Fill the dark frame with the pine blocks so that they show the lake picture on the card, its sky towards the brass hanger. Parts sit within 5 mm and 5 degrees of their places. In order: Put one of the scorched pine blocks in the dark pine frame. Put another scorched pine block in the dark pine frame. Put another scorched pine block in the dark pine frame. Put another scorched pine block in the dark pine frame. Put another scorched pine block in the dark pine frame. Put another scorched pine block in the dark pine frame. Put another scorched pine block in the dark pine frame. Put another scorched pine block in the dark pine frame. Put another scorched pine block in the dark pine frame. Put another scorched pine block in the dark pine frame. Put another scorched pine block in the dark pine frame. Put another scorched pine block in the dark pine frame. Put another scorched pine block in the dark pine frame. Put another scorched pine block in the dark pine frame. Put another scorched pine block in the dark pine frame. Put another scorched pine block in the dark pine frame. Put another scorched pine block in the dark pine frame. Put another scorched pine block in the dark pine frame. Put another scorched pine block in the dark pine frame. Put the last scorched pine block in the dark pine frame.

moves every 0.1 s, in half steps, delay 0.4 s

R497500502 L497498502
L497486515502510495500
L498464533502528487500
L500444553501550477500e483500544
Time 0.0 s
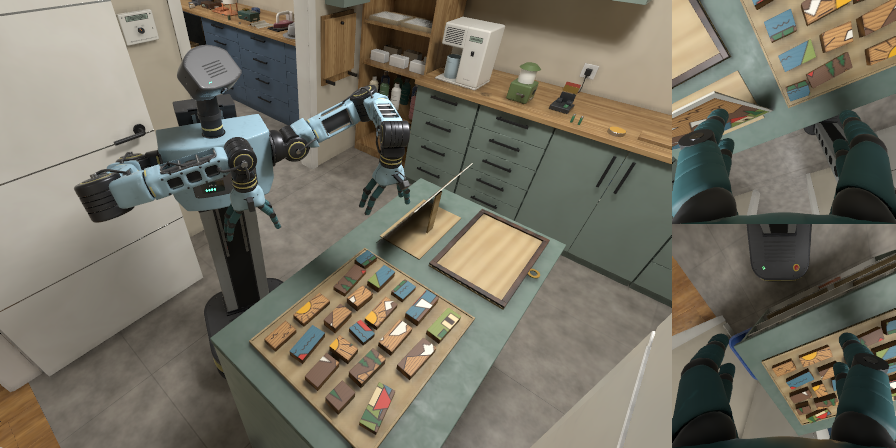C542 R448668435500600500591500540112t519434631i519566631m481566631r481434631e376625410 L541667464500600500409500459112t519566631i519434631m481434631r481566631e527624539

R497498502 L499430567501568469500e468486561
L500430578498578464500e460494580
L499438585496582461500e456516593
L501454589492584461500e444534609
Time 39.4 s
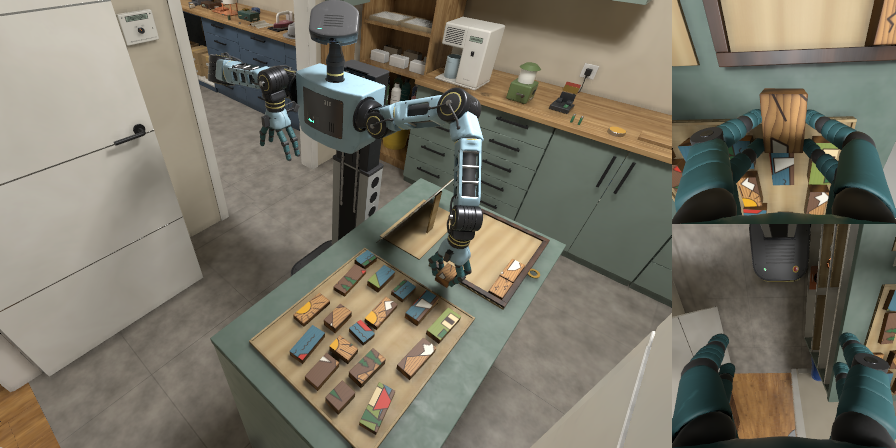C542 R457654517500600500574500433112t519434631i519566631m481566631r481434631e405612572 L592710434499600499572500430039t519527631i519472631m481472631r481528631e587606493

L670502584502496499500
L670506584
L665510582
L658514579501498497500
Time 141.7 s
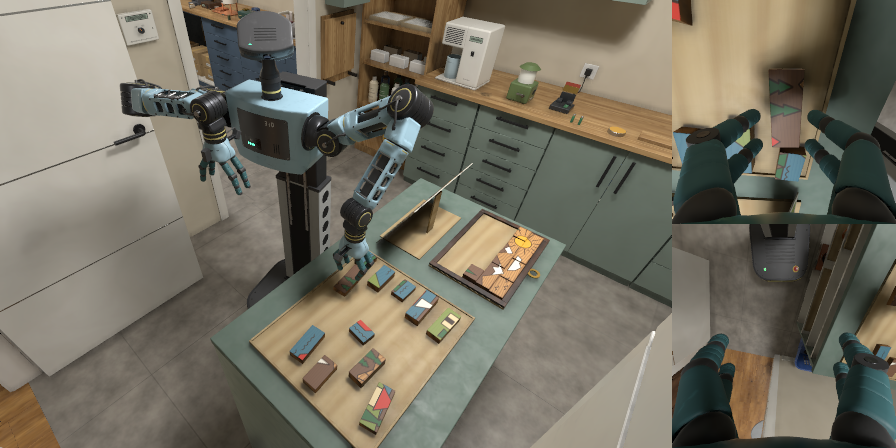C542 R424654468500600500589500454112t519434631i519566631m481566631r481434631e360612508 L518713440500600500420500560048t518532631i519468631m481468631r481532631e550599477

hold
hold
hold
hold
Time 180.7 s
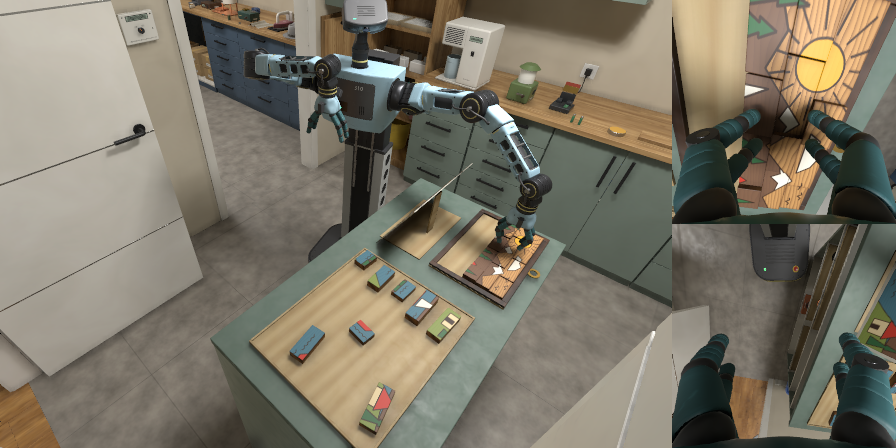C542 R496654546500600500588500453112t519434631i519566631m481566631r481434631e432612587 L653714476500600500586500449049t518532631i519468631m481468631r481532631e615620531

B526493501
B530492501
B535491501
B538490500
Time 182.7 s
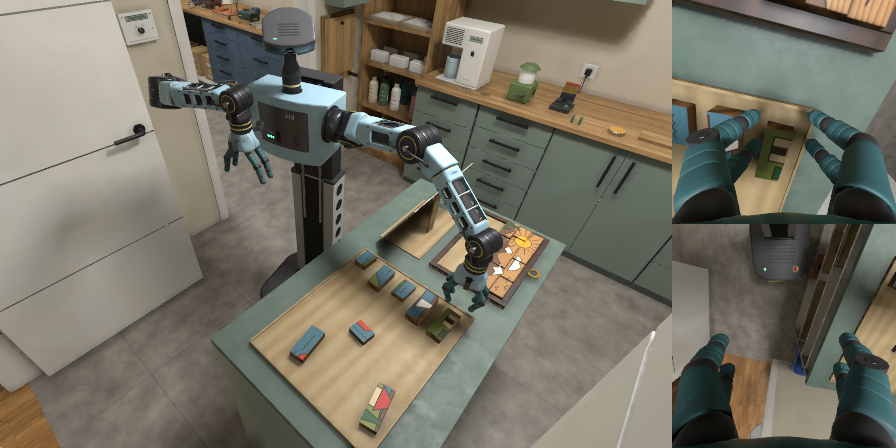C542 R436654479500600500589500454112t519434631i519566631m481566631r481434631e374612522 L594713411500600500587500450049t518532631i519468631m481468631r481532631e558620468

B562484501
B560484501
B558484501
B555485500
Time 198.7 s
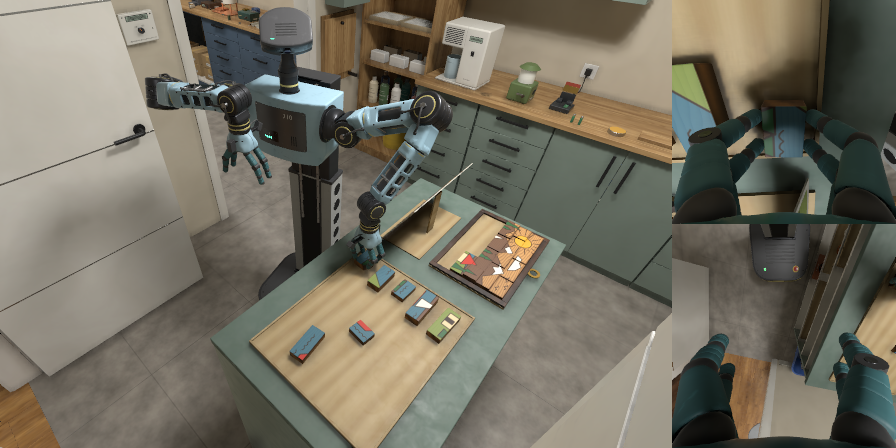C542 R437654481500600500589500455112t519434631i519566631m481566631r481434631e373612520 L530724461500600500431500572042t519529630i519470631m481471631r481529631e568608488

L566434442500498500500m500515496
L600452412
L621470396500496500500
L638486402
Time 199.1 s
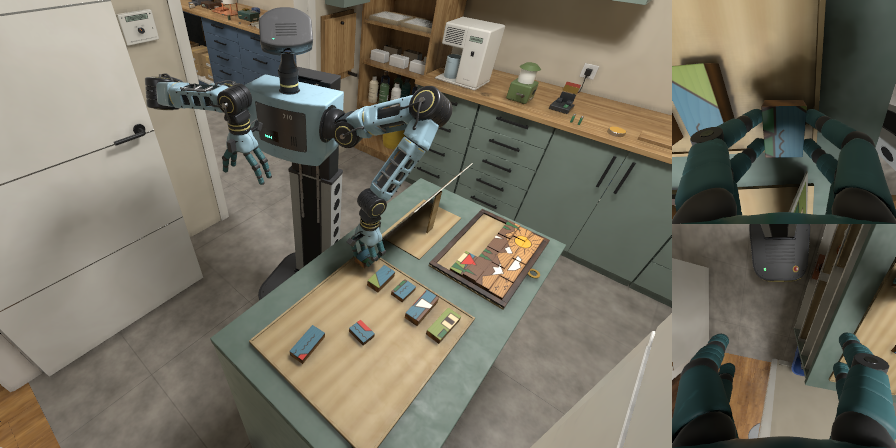C542 R437654481500600500589500455112t519434631i519566631m481566631r481434631e373612520 L531719461500600500431500572040t519528631i519472631m481472631r481528631e567604491

L652494420
L662496458499496498500
L668498498
L665498541499496498500
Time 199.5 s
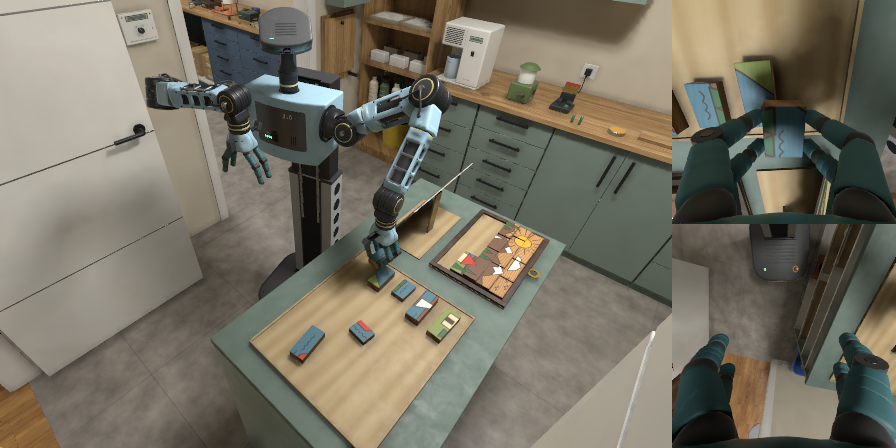C542 R437654482500600500589500455112t519434631i519566631m481566631r481434631e373612520 L543711450500600500430500572039t519527631i519472631m481472631r481528631e568601497

L660498573499496498500
L652498596
L644500610501496497500
L639502617501496497500
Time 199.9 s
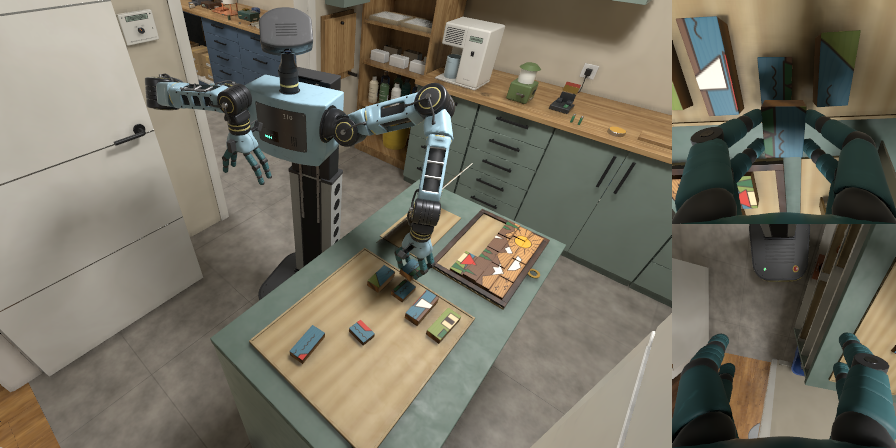C542 R437654481500600500589500455112t519434631i519566631m481566631r481434631e372612521 L567710440499600501429499570039t519527631i519472631m481472631r481528631e572606499

L637504618501496497500
L634508617501496497500
L627510612
L606514596e519536542
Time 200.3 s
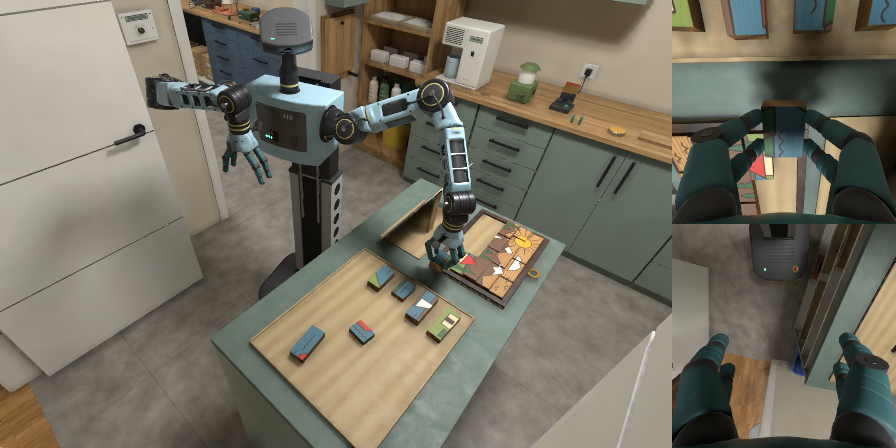C542 R437654481500600500589500455112t519434631i519566631m481566631r481434631e372612521 L591710452499600500428499569039t519527631i519472631m481472631r481528631e574605507

L581514576e520544544
L550510548e514536533
hold
hold
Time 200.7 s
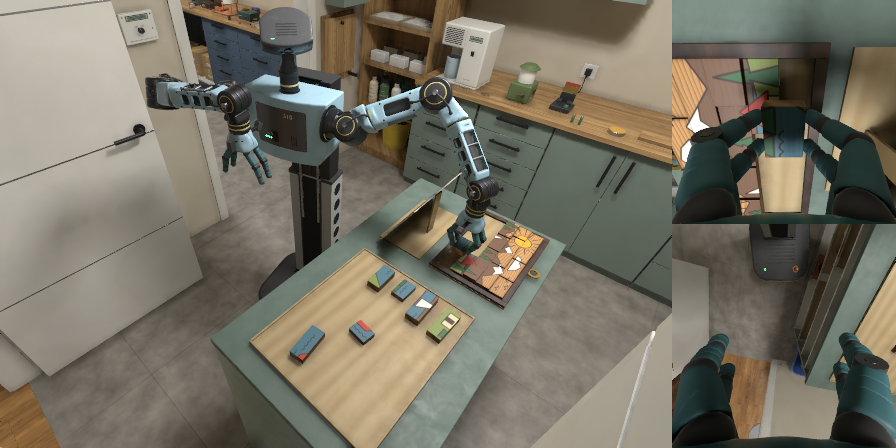C542 R437654481500600500589500455112t519434631i519566631m481566631r481434631e372612521 L613712470499600500426500567039t519527631i519472631m481472631r481528631e576608517

hold
hold
hold
L499522503
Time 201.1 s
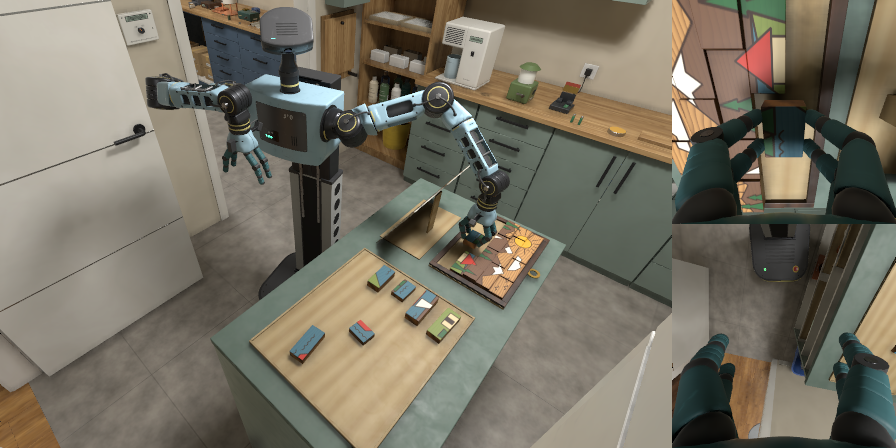C542 R437654481500600500589500455112t519434631i519566631m481566631r481434631e372612521 L623714479500600500426500567039t519527631i519472631m481472631r481528631e579613522

L499542503
L498552501
L499544498
L496530497
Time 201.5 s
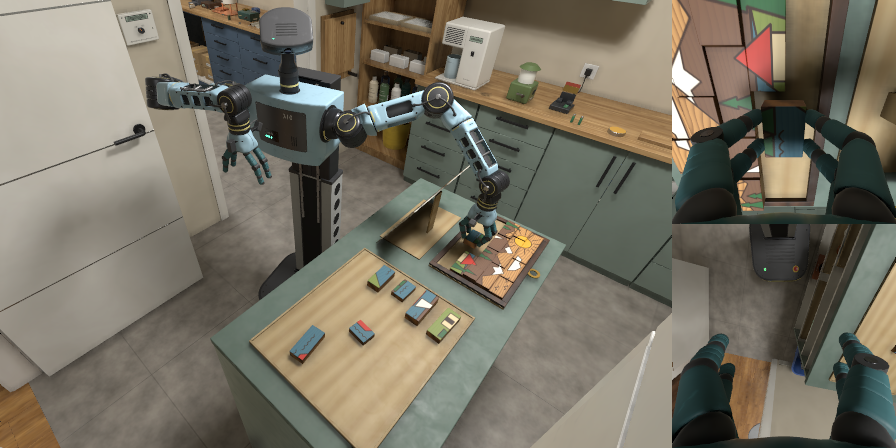C542 R437654481500600500589500455112t519434631i519566631m481566631r481434631e372612521 L623714479500600501426500567039t519527631i519472631m481472631r481528631e579614523

L494516497
L492508498
hold
hold
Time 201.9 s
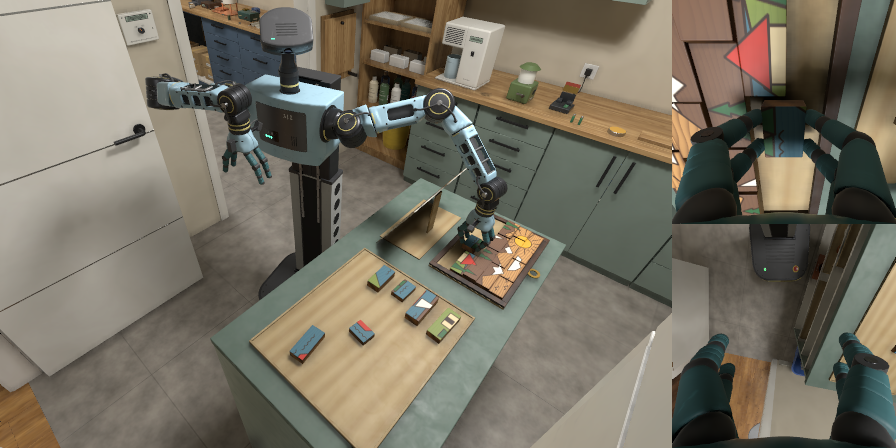C542 R437654481500600500589500455112t519434631i519566631m481566631r481434631e372612521 L623721479500600501426499567039t519527631i519472631m481472631r481528631e580617520

hold
L499496503492500493500t500494499i500511498m500511498r500489498
L497494504486498487500t500498499i500504499m500504499r500496499
L499492503482498480500t500501500i500499500m500499500r500501500
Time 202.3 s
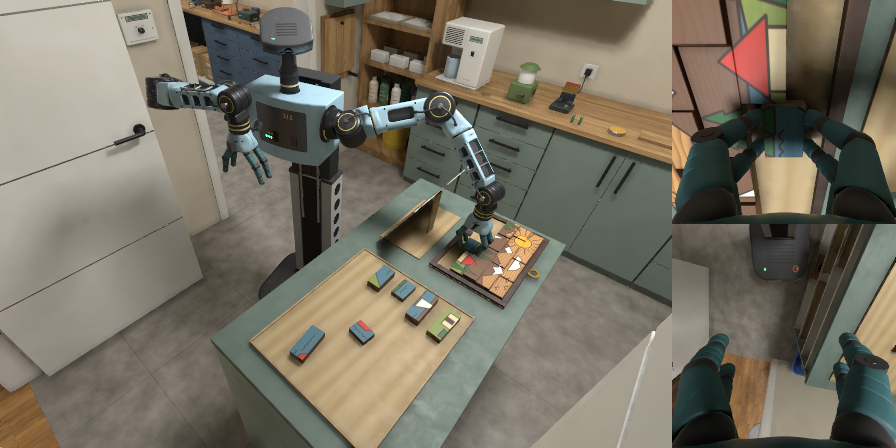C542 R437654481500600500589500455112t519434631i519566631m481566631r481434631e372612521 L623723478500600501426500567039t519527631i519472631m481472631r481528631e581618519

L500490500481500478500t500503500i500497500m500497500r500503500
L508492493484500484500t500503500i500497500m500497500r500503500
L517494486
L521498484m500498500r500502500
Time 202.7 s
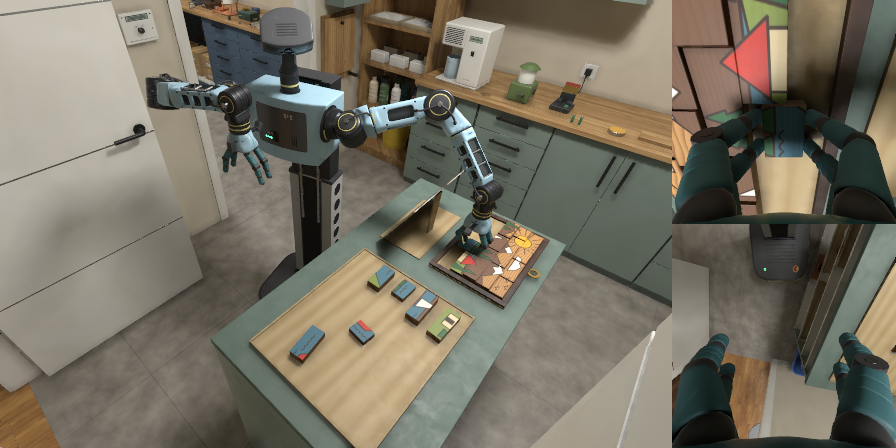C542 R437654481500600500589500455112t519434631i519566631m481566631r481434631e372612521 L623723478504600497426505567041t519528630i519471631m481472631r481528631e580617520

L521500484i500499500
L514500488t500501500
hold
L501494502
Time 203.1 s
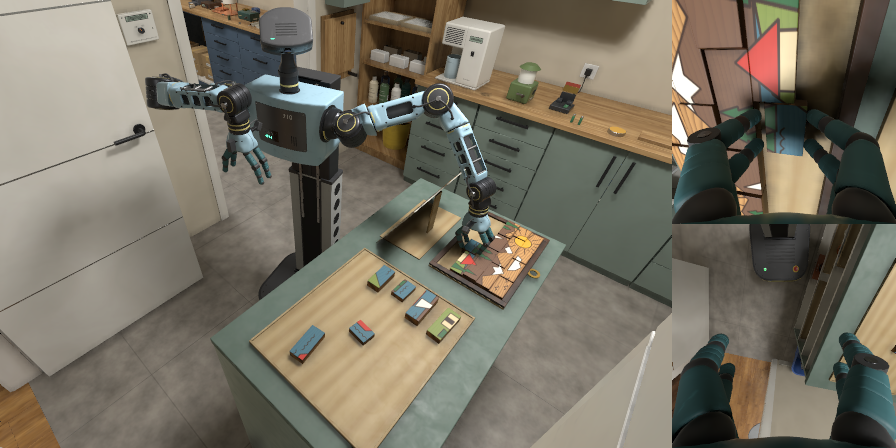C542 R437654481500600500589500455112t519434631i519566631m481566631r481434631e372612521 L624722477512599489427516566047t519531631i519469631m481469631r481531631e579614523

L494490506
L493478508
L490466506500498500500e493480516
L479456491500490500500e489470504
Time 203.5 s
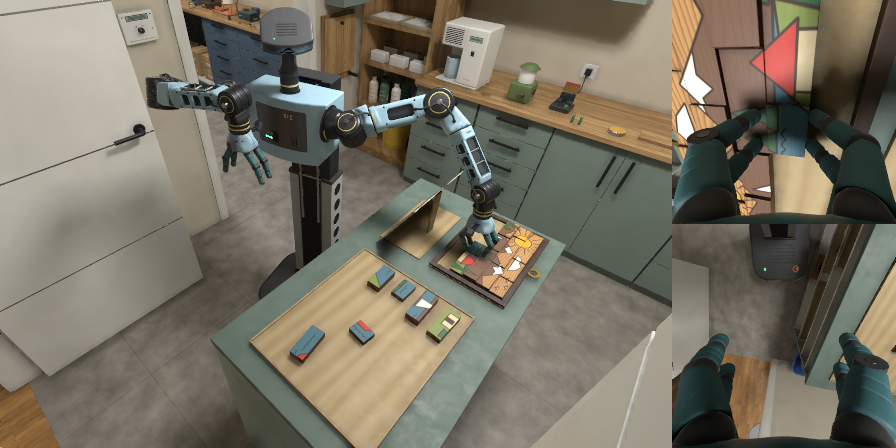C542 R437654481500600500589500455112t519434631i519566631m481566631r481434631e372612521 L627722474512599489426517566048t519533631i519468631m481468631r481533631e580616522

L466454471501476502500e487464484
L449464450502452503500e483460452
L439478436502430503500e482464427
L433492430502414503500
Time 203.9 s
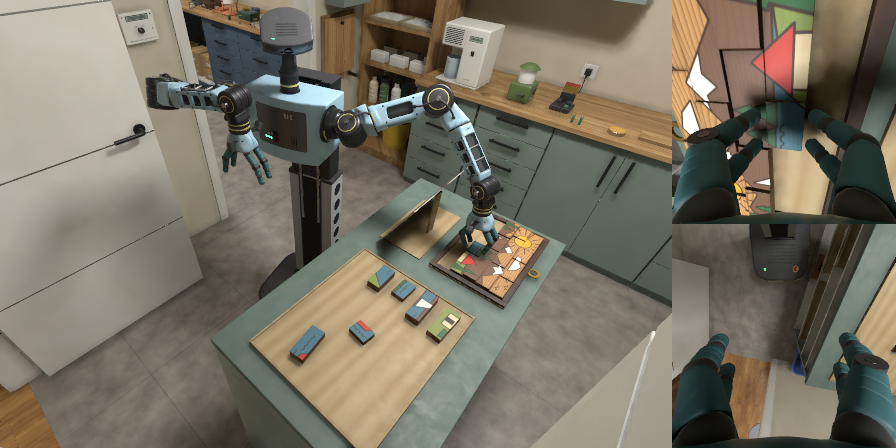C542 R437654481500600500589500455112t519434631i519566631m481566631r481434631e372612521 L626719475513599489426517565048t519533631i519468631m481468631r481533631e579614523

L434498431502406503500
L439500436501404506500
L442500441498402505500
L446500443498402505500
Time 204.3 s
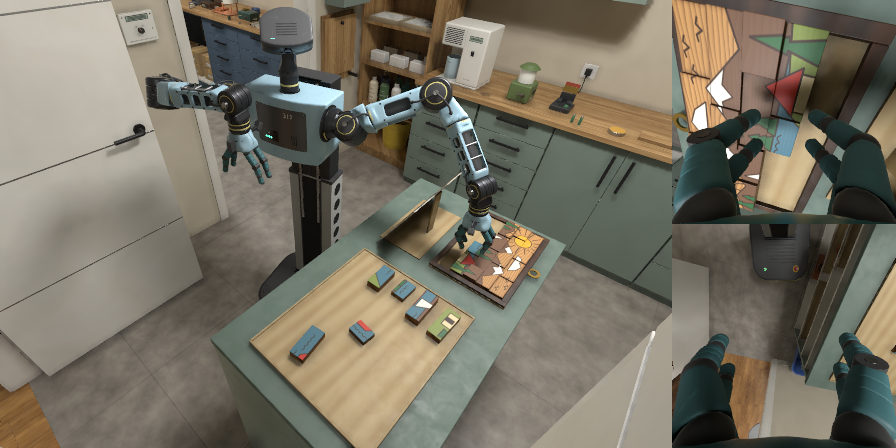C542 R437654481500600500589500455112t519434631i519566631m481566631r481434631e372612521 L619713467514599493412515545048t519533631i519468631m481468631r481533631e577608518

L446500445498402505500
L449498446498404505500
L450500448496404505500
L451498449496404505500
